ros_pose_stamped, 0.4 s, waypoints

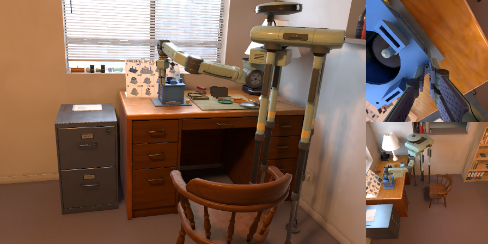R 813 32 165, 0 0 -100, -4 100 0, 8. Base. Camera -251 1900 576, 41 -86 -31, -89 -45 5
pose: {position: {x: 0.8135, y: 0.0321, z: 0.1652}, orientation: {x: 0.020, y: -1.000, z: -0.002, w: 0.002}}
gripper: {position: 0.0075}
base: {forward: 0.0000, left: 0.0000, turn_left: 0.000}

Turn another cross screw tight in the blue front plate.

pose: {position: {x: 0.8131, y: 0.0287, z: 0.1651}, orientation: {x: -0.188, y: -0.982, z: -0.001, w: 0.002}}
gripper: {position: 0.0000}
base: {forward: -0.0006, left: 0.0003, turn_left: -0.001}
